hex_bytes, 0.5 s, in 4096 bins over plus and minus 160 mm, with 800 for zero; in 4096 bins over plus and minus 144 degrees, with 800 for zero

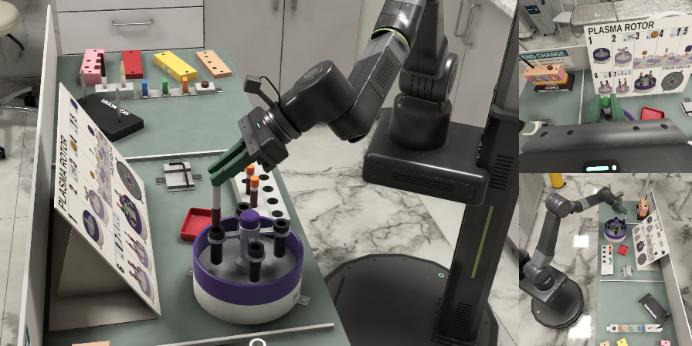R -45 669 982, -75 65 -15, -20 0 98, 16. Base. Camera 932, 2 56 83, 100 -4 0

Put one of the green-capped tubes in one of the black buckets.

6AA80391B8037F7803E10800800800
